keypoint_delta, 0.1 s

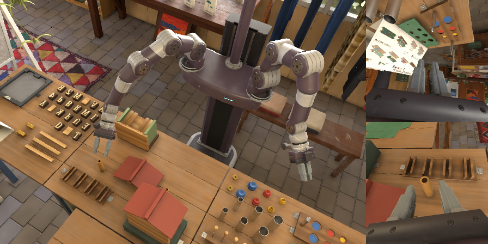R -328 1230 727, -19 61 -77, -97 0 24, 47. L 589 1070 542, 27 64 -72, 94 -1 35, 14. Base. Camera 1352, 5 80 60, 100 -6 0

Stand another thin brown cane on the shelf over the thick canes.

R498518477501500500501500500 L500500500 B500500500
